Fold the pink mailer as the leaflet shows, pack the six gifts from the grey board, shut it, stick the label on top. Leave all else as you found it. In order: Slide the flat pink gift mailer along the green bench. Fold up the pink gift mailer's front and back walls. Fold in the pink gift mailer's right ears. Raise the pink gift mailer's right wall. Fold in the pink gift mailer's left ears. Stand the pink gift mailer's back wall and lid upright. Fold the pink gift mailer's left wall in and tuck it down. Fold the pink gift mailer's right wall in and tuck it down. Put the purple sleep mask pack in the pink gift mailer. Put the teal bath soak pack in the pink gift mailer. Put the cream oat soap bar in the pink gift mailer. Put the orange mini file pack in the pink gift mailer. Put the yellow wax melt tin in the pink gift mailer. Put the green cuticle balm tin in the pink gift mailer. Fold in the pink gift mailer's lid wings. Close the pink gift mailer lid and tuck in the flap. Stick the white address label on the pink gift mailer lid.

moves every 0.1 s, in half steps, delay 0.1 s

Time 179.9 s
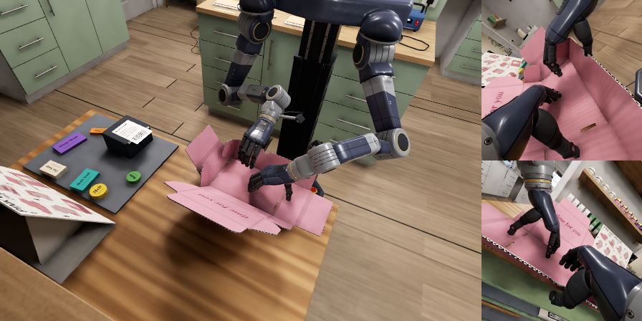C547 R520681415480591463457458420058t515511624i521583625m504584625r488584622l473586610e497679512 L532684388494600493592503460096t515514622i521394624m504393625r487393622l472397603e624652412

R493538488
R496536493 L503522501
R495532496 L502508499504504495500
R496524497t500499501 L508484489507500496500
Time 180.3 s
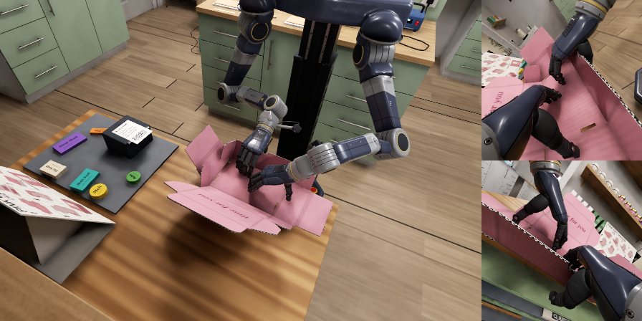C547 R519688413480590462457457421058t515511624i521583625m504584624r488584622l473586610e496678513 L532684388494600493591503460096t515513622i521394624m504393626r487393622l472397603e624652412

R497524499m500499502 L519454473514492497500m502508501
R499524498 L540438457526478497500t501503501m500499499e517468481
Rt500501500m500499503 L567448444537462497500t502504500m498493498e534476491
L588460435545452498500e542486502
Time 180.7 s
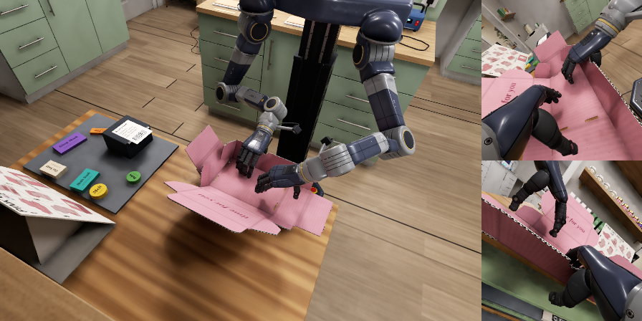C547 R519688413479589460458455422060t515510625i521584625m504584623r488584622l473586610e495678514 L539674382496600508596506471096t513510623i521394624m506400626r487393622l472397603e625647409

Rm500498504 L597468432548446496500m499495499e543486504
L600472433549446493500e540484503
Ri501499501 L598472434547446494500m500499500e537482500
Rm501499504 L584476445541454496500e530480500
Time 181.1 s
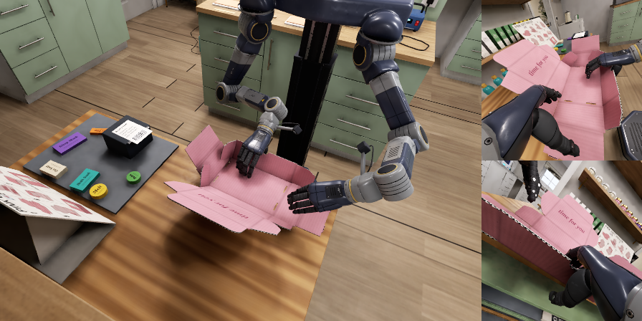C547 R519688413478589460458454422058t515511625i521583625m503584624r488584622l473586610e495678514 L561666369488591540599507514096t515512623i521394624m504394625r487393622l472397603e634644409

L562484459530468497500e521482500
Ri500499500 L535492476517480497500
L510498490506492499500
L499500498
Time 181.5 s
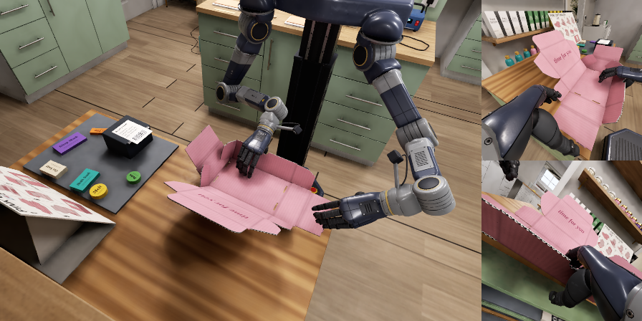C547 R519688413478589460458454422058t515511625i521583626m504584625r488584622l473586610e495678514 L573663362479582553593500537096t515512623i521394624m504394625r487393622l472397603e639641409

Ri500500499m501499503
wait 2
R496526497
L495504496
L494506494
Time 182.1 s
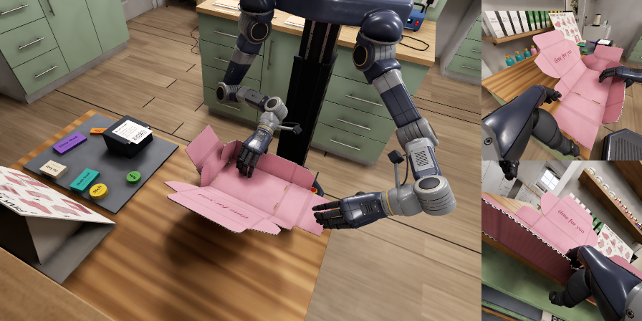C547 R519688413478589460458454422057t515511625i521583625m504583625r488584622l473586610e495678514 L573663362479582553593500537096t515512623i521394624m504394625r487393622l472397603e639641409

hold
hold
R496526497509500495500 L497500499
hold
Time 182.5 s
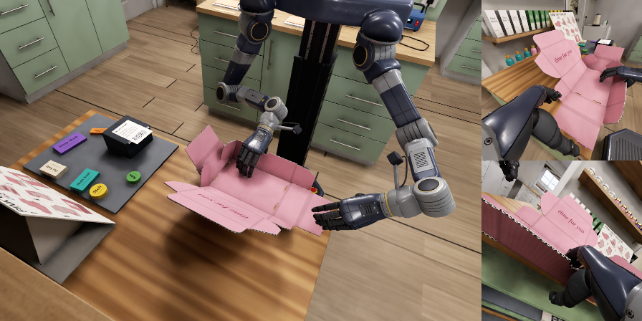C547 R519688413478589459458454422057t515511625i521583625m504583625r488584622l473586610e495678514 L572663361479582553593500537096t515512623i521394624m504394625r487393622l472397603e638641409

Lt501500501
Lt519489503i501493497m500496500r500499500
Lt549459496i502483492m500486497r499492497l498497498
Lt558430478i504468479m500472491r498484493l495493495
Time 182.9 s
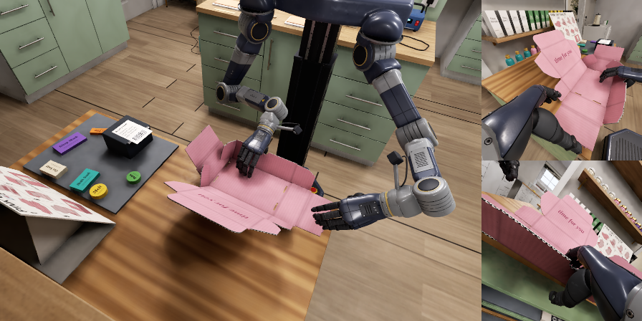C547 R519688413478589460458454422057t515511625i521583625m504583625r488584622l473586610e495678514 L572663361479582553593500537096t527506625i522391623m504391625r487392621l472397603e638641409

Rm501500504 Lt534413458i504471478m500463482r496471483l491486489
Lt492422455l491485487
Li502493493m500487489r497482485l492486486
Rm501500503 Lt482480489m500494494l496492491
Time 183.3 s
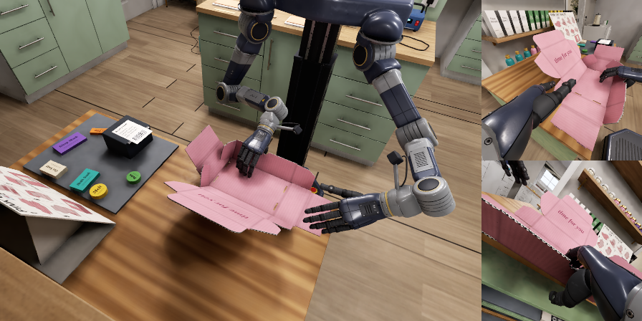C547 R519688413478589459458454422057t515511625i521583625m504583626r488584622l473586610e495678514 L572663361479582553593500537035t569408581i525362603m504352608r483363605l464385594e638641409

Lt493497500i501501500m500508506r499498498
Lt495508510i502512511m500552522r501525517l500508506
Lt490515516i502521516m501599499r505580515l506548515
Lt481520515i502525516m501592455r507600473l515578489
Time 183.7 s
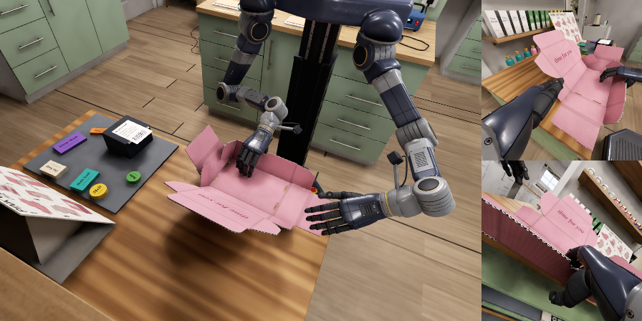C547 R519688413478589459458454422057t515511625i521583625m504583626r488584622l473586610e495678514 L572663361479582553593500537011t554402582i528367608m504386625r483374613l462387596e638641409

Rm501500502 Lt480516509m501552442r506570443l515567456
Lt486507502i500510504r503525451l513528451
Lt495503501m500501489r501502481l504502474
Lt499502501m500500494r500500494
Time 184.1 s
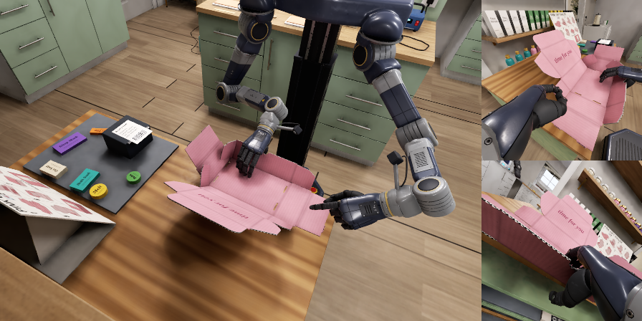C547 R519688413478589460458454422057t515511625i521583625m504583625r488584622l473586610e495678514 L572663361479582553593500537000t533419594i529389621m506460569r490463565l478463559e638641409

L496506497r500499495l500499497
L495524487504496500500t500502500
Rm501500503 L490546474508494502500l500500499
L479572459512490505500
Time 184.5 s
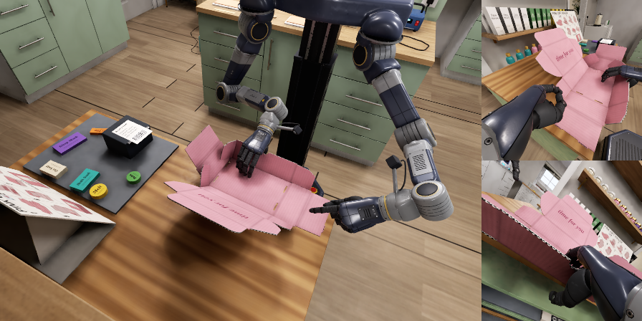C547 R519688413478589460458454422058t515511625i521583625m504584625r488584622l473586610e495678514 L572666360478581555592500538000t533421594i529390621m506460564r490463559l478462554e637641409

L468586454513490507500
Rm500500503 L455574468509492504500
L448550488
L448526506500498500500
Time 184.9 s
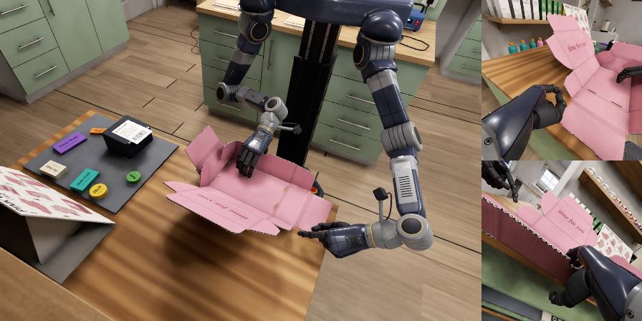C547 R519688412478589460458454422059t515511625i521583625m504586626r488584622l473586610e495678514 L564682352471575560590500544000t533422594i529390621m506460564r490463559l478462554e625640405

L455506518
Rm500495502 L472492524
Rm500494501 L489484526e532520517
Ri499500501m500493501 L502474540e546524525
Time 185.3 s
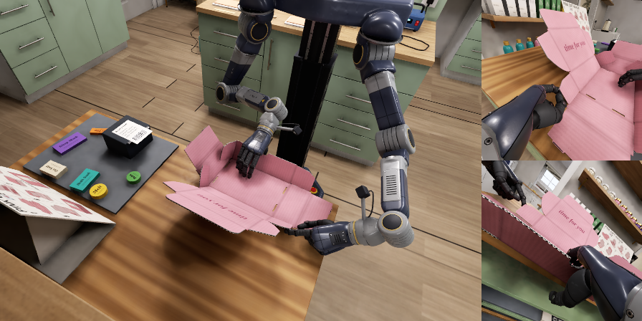C547 R519688412478589459458454422060t515511625i521583625m504588626r488584622l473586610e495678514 L556683356471575559590500544000t533422594i528390621m506460564r490463559l478462554e623644406

L506468552e548530533
Rm501492501 L498470558i501500501
Rm501491501 L483476560
Ri500499500 L462482551
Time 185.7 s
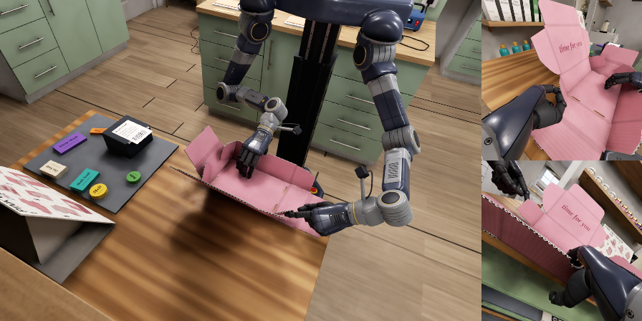C547 R519688412478589460458454422060t515511625i521584626m504587626r488584622l473586610e495678514 L556677368470575559589500545000t533422594i528390622m506460564r490463559l478462554e632650413

Rm501490500 L451486539i502499499
Rm501489500 L455490522499502498500i502499499
Rm500489500 L474490510496504497500
Rm500488500 L514482501491512496500
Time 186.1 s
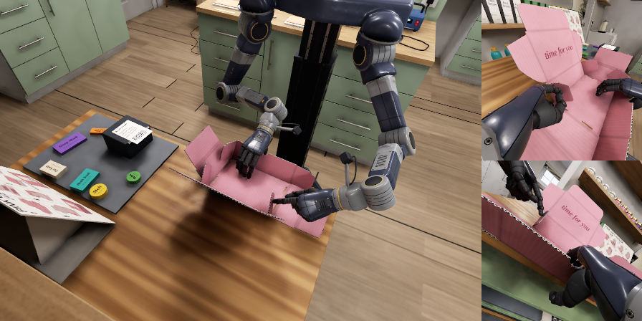C547 R519688412478589459458454422059t515511625i521584626m504587626r488584622l473586610e495678514 L548674375472576559590500544000t533422594i529391622m506460564r490463559l478462554e631653415

Rm500488500 L551472501483520494500e527478492
Rm500487500 L573458503471526493500e544472494
L580448513461532492500i500499500
Ri501499499m500486499 L579452532450534491500i499500500
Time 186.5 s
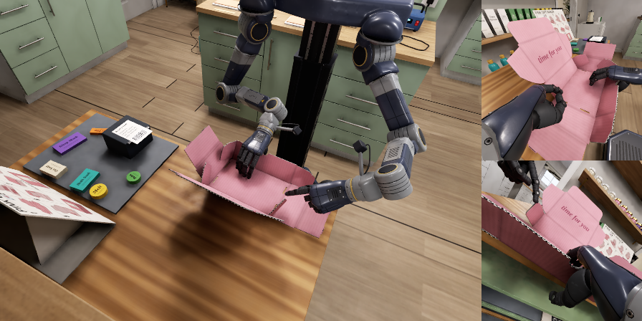C547 R519688412478589459458454422059t515511625i521583626m504586625r488584622l473586610e495678514 L560667375484586548596502529000t533422594i530390621m506460564r490463559l478462554e637649413

L573464553438532495500
Rm500485499 L567486575432530501500e568540581
L560504588431528504500e557560610
Rm500485500 L550522586437526505500e532574631
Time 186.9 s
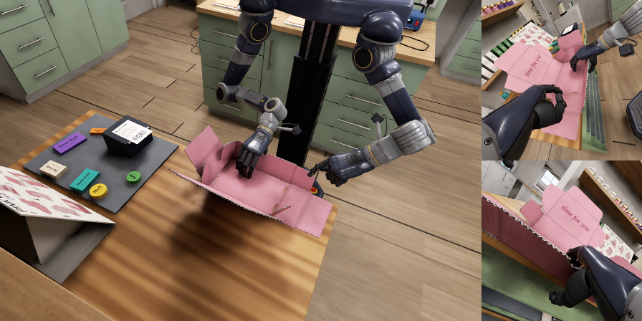C547 R518688412478589459458454422059t515511625i521583625m504586625r488584622l473586610e495678514 L577662386493600504600507503000t533422594i529390621m506460564r490463559l478462554e650652424

Ri500500501 L537538571446522505500
Rm500484499 L515552540463516504500
Rm500483499 L494560510480510502500
Rm500482498 L481554486
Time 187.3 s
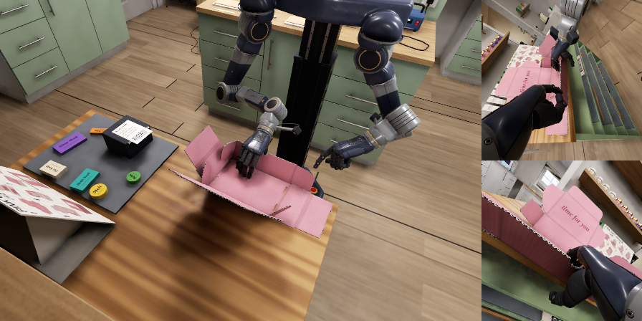C547 R519688412478589460458454422059t515511625i521584625m504587626r488584622l473586610e495678514 L583671397487595470599509486000t533422594i529390621m506460564r490463559l478462554e651668453

Ri499499500m500481498 L475538471502502499500
L468516458511502499500
Rm500481498 L461498451519500497500
Rm501480498 L451492452528502496500
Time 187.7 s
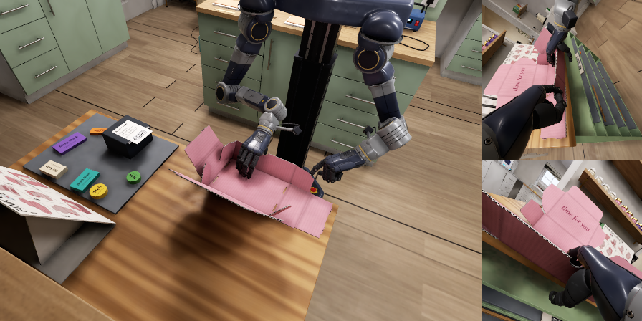C547 R519688412478589459458454422059t515511625i521583625m504586625r488584622l473586610e495678514 L577677390488596474598509485000t533422594i529390621m506460564r490463559l478462554e648669451

L440494462532502496500
Rm501480498 L436492483529502495500
R500524504m500479498 L438492504523502496500e472472442
L453492519515500498500i499498499e482486471
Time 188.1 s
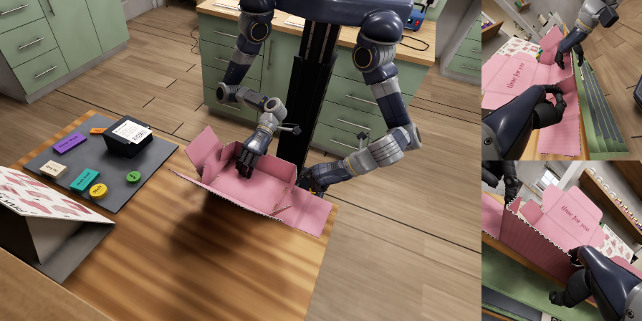C547 R518688412478589460458454422058t515511625i521583625m504585625r488584622l473586610e495678514 L565676385491600497598508484000t533422594i529392622m506460564r490463559l478462554e645659429

L476492523e493500495
Rm500479497 L513492507497496504500e510506515
Ri501500500 L551494488493492508500i500497499
Rm500478497 L585496485486484517500
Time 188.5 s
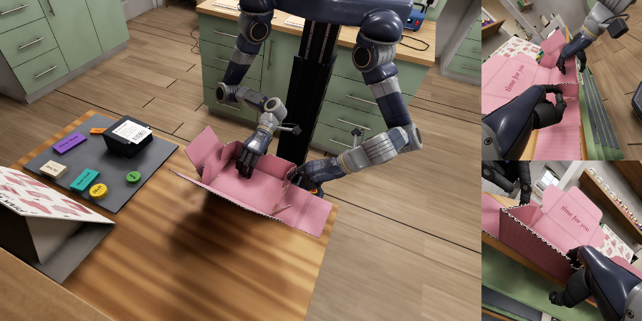C547 R518688412478589459458454422058t515511625i521583625m504585625r488584622l473586610e495678514 L564674387490599500599510487000t533422594i528391621m506460564r490463559l478462554e644658426

L607500491481476524500
Rm500478497 L617508497479470528500i501501500
L614514503477472524500e480556632
L587514504482478517500e469538593
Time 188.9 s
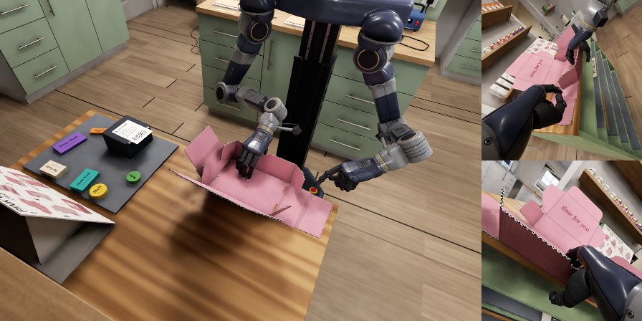C547 R518688412478589459458454422058t515511625i521583625m504585625r488584622l473586610e494678514 L587675384473595482596528503000t533422594i529390621m506460564r490463559l478462554e648669450

Rm500477497 L557512503490486510500e466526551
Rm500476496 L526508502e478512519
hold
hold
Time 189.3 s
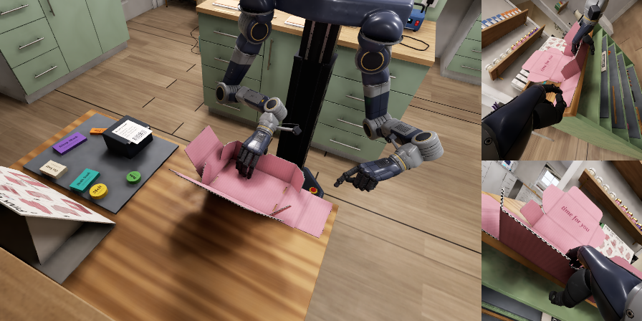C547 R518688412478589459458454422058t515511625i521583625m504585625r488584622l473586610e495678514 L598676385468591473593535509000t533422594i529390621m506460564r490463559l478462554e641675464

hold
Ri499500500m501476496 L498500501
Rm501475496
hold
L499498503
Rm500475495
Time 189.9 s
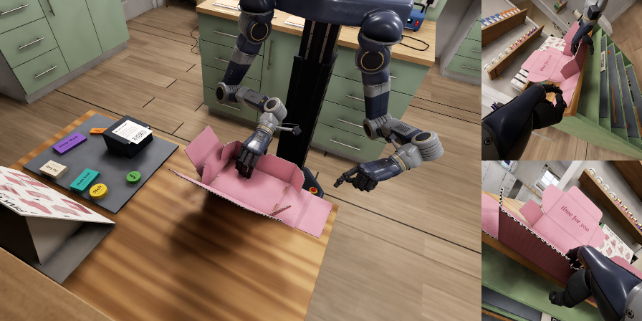C547 R518688412478589459458454422058t515511625i521583625m505585625r488584622l473586610e494678514 L598677385469591473593534509000t533422594i529390621m506460564r490463559l478462554e641675463

hold
hold
Ri501500500m500475495 L503518496498498501500e480510504
Rm500474495 L506540490495498503500e457518510
L504562486495498503500e443520513
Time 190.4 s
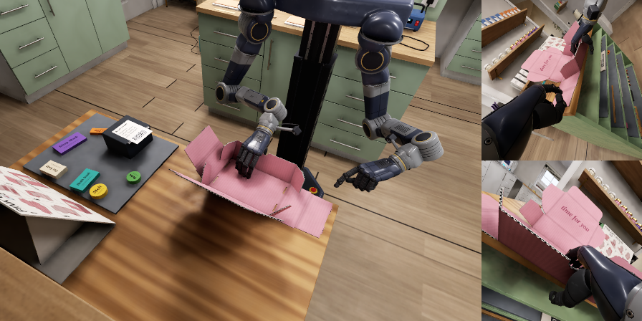C547 R518688412478589459458454422058t515511625i521583625m505584625r488584622l473586610e495678514 L598678385469591472593535509000t533422594i529390621m506460564r490463559l478462554e640676464

L502574487497498502500e449514515
L496570493
Rm499474495 L493554499498500501500
L491526505e474506507
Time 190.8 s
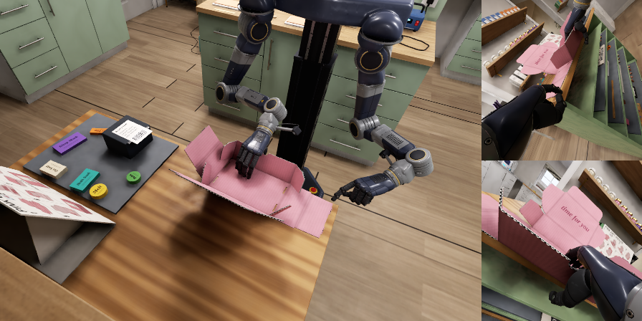C547 R518688412478589459458454422058t515511625i521583625m505584625r488584622l473586610e494678514 L599693382467589470592537509000t533422594i529390621m506460564r490463559l478462554e629679467

L492500507e479504503
L493480504e495502498
Rm501473495 L493468504e509500495
L493452504
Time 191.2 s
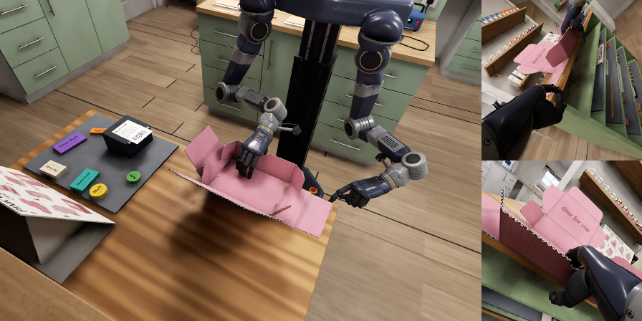C547 R519688412478589459459454422058t515511625i521583625m503584625r488584622l473586610e494678514 L597695382466589469592538509000t533422594i529390621m506460564r490463559l478462554e625680468

L489438504502502499500
Rm501473494 L479426507504506500500
L469422510505512502500
L457428510511522503500e560472444
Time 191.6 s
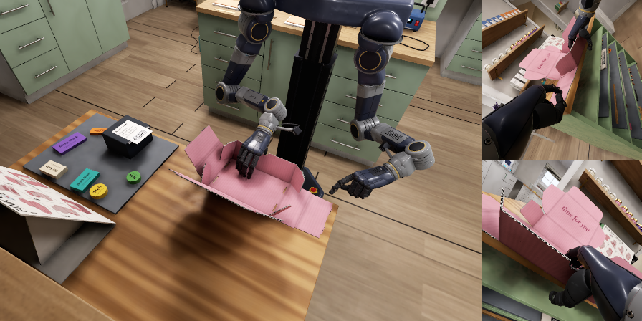C547 R518688412478589459459454422058t515511625i521583625m504584625r488584622l473586610e494678514 L595682383466590471593537507000t533422594i529390621m506460564r490463559l478462554e631679464

L445440508515528503500e563462428
L431458499515532503500
L422474491515532503500
L417492482513526499500
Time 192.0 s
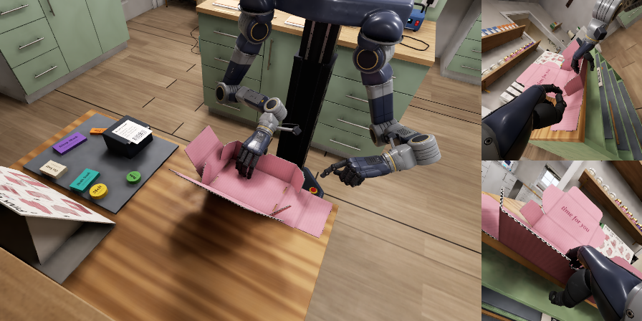C547 R518688412478589459458453422058t515511625i521583625m504584625r488584622l473586610e494678514 L583669385461591488592539493000t533422594i529390621m506460564r490463559l478462554e643671448

L416506476509522495500
L421516477506516490500
L429524480502512487500
L447524486500508488500
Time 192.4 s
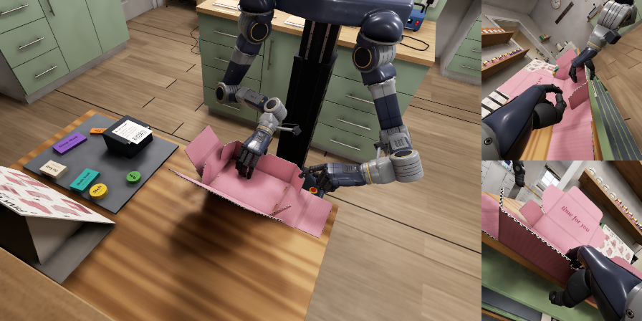C547 R518688411478589459458454422058t515511625i521583625m504584625r488584622l473586610e494678514 L565669380464593503591536480000t533422594i529390621m506460564r490463559l478462554e640663430

L466522489501508493500
L496524484505510504500
L521526477508512514500
L548526471508506514500e510494497
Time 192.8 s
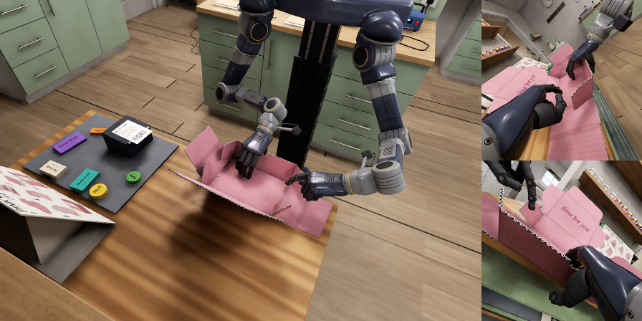C547 R518688411478589459458454422058t515511625i521583625m504584625r488584622l473586610e494678514 L558675377468594508591533473000t533422594i529390621m506460564r490463559l478462554e636660423

L568524469505498509500e520494503
L581518469500492500500e527494508
L586508470500486491500e533492509
L590488473503476480500e539484508
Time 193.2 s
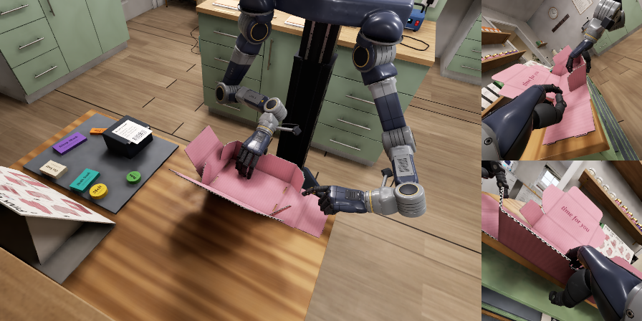C547 R518688411478589459458454422058t515511625i521583625m504584625r488584622l473586610e494678514 L572680370462592511588540475000t533422594i529390621m506460564r490463559l478462554e639658424

L585468476508468473500e542474502
Rm501474495 L560446476523464467500
L530434476541462466500
L501432477553460473500
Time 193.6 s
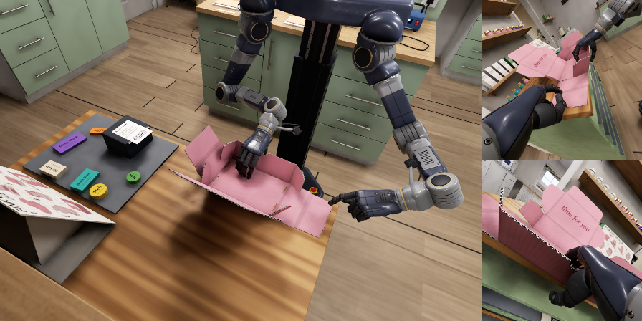C547 R518688412478589459458454422058t515511625i521583625m504584625r488584622l473586610e494678514 L590674364477596513597523498000t533422594i529390621m506460564r490463559l478462554e648653423

L480438481558458481500
L468448483560456489500
L461460483561454498500
Rm499474495 L457468485557452505500
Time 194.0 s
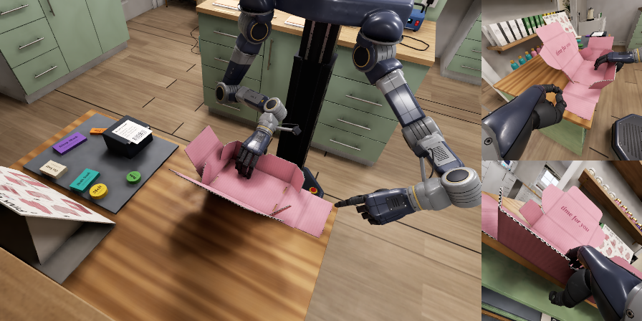C547 R518688412478589459458454422058t515511625i521583625m505584625r488584622l473586610e494678514 L588660361481586547594501535000t533422594i529390621m506460564r490463559l478462554e645641412

L457476489554454507500e487500493
L464482493542464506500
L475488496528476505500
L487494501515486503500
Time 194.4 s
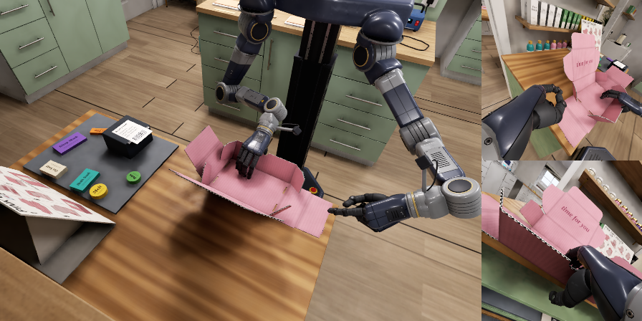C547 R518688411478589459458454422058t515511625i521583625m503584625r488584622l473586610e494677514 L579653358459561567578486561000t533422594i529390621m506460564r490463559l478462554e641640410

hold
hold
hold
Rm501474495 Lt500502502i499500500
Lt499515516i497501502m500502511r500502504l500501501
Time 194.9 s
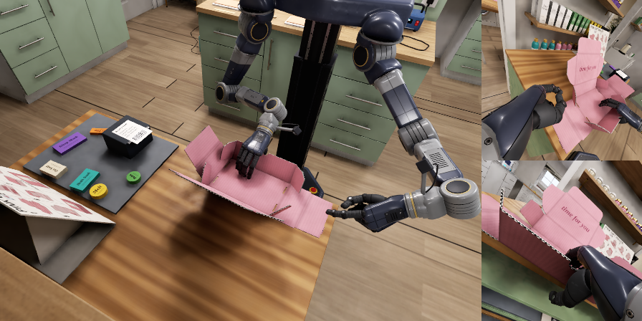C547 R518688411478589459458454422058t515511625i521583625m503584625r488584622l473586610e494677514 L577653358454556569575482564000t533422594i529390621m506460564r490463559l478462554e641641411

L498498501t494544530i495504503m499489540r499501528l502506512
Lt488570528i494505503m499458556r497473557l500494540
Lt487566514i495503502m498435545r497437555l495459552
Lt488548499m499446519r498437531l494434534
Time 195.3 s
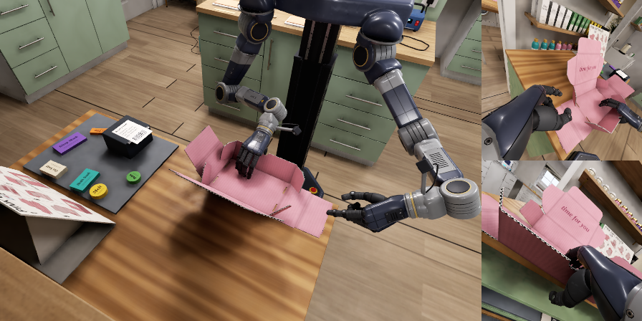C547 R518688412478589459458454422058t515511625i521583625m504584625r488584622l473586610e494677514 L577652358454556569575482564026t528463624i524393624m505450606r490463592l478469572e641641410

Lt493525495l495441506
Lm500490499r500484498l497473495
Lr500491498l500491496
Ll499496498
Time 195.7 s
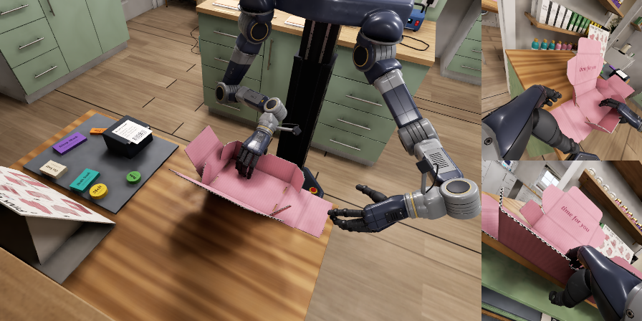C547 R518688412478589459458454422058t515511625i521583625m504584625r488584622l473586610e494677514 L577652358454556569575482564096t516511623i521396625m504396625r488399623l472400605e641641410

L494504497499498503500
L486514483498492513500r500499500
L471528464495482524500l500499499
L456544442493472536500
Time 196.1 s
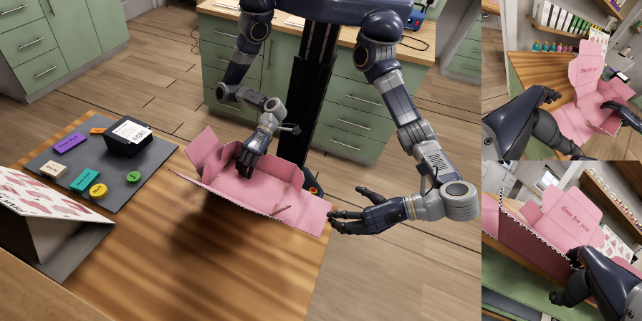C547 R518688412478589459458454422058t515511625i521583625m504584625r488584622l473586610e494677514 L576654356450555567574486566096t515512623i521396625m504394625r487394621l472396603e640643411

L446558436492468543500
L443564451494472538500
L442556477497480524500
L439536506500488512500
